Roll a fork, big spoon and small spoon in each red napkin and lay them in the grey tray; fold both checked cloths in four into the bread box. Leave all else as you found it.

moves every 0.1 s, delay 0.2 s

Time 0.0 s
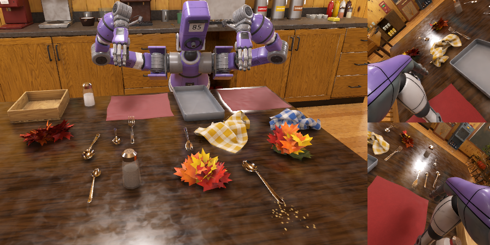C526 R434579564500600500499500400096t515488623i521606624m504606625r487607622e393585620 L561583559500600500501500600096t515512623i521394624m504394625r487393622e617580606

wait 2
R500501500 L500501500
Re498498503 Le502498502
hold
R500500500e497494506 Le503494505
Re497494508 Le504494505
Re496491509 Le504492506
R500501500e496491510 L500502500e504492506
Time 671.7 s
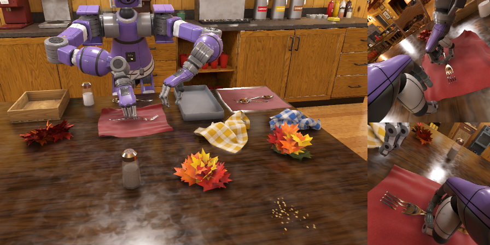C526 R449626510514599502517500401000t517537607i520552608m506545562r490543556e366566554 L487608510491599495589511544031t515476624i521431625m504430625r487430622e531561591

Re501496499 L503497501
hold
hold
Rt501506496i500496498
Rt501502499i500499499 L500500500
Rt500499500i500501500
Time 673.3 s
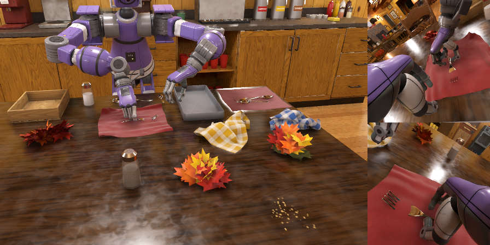C526 R449627510514599502517500401009t517530607i519563608m506544568r490541562e366565554 L490605511488599493586514549031t515477624i521431625m504430625r487430622e534560595

Rm500500502
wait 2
R500499500
R500497500500500501500
R500493500500500502500
R501489500499500502500
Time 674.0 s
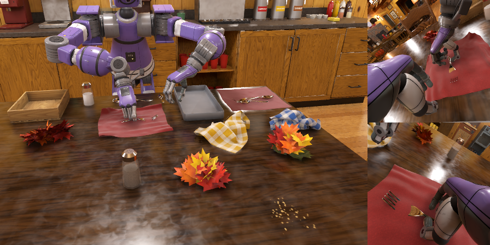C526 R449627510514599502517500401009t517530607i518564607m506544574r490540566e366565554 L490605511488599493586514549031t515477624i521431625m504430625r487430622e534560595

R500486502499500503500
R499486505499500504500
R497487512500499504500
R495489520500499503500
R492491529500499503500e490492501
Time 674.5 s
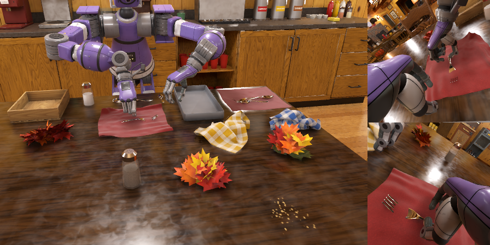C526 R449621511509600501517499401009t517530607i518564607m506544574r490540566e367562553 L490605511488599493586514549031t515477624i521431625m504430625r487430622e534560595

R489494537500499503500e489492501
R488495542500498503500e488495502
R488495542500498502500e489496502
R489495542500499502500
R488496543500499503500
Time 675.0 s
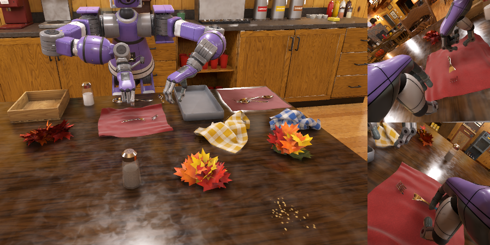C526 R444616527504600500519499402009t517530607i518564607m506544574r490540566e362558554 L490605511488599493586514549031t515477624i521431625m504430625r487430622e534560595

R489498539
R491501534500499502500
R493504529e503503500
R494506525501499501500e503502500
R495508522e503504500
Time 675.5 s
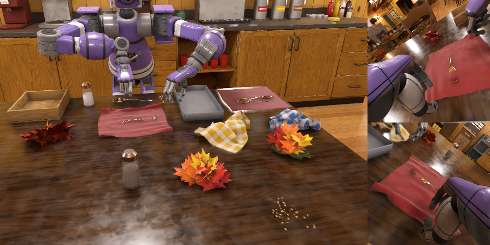C526 R439615546501600499521499402009t517530607i518564607m506544574r490540566e360559554 L490605511488599493586514549031t515477624i521431625m504430625r487430622e534560595

R495509520
R496508518
R497507516
R498505511
R498503507
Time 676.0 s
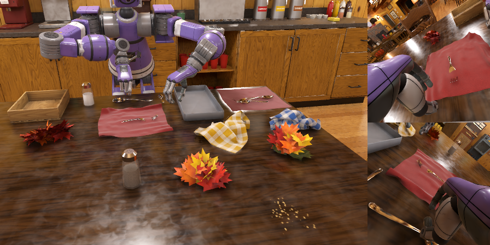C526 R436619559500600499522499402009t517530607i518564607m506544574r490540566e361562554 L490605511488599493586514549031t515477624i521431625m504430625r487430622e534560595

hold
hold
hold
R500501500
R500502500
R500503501
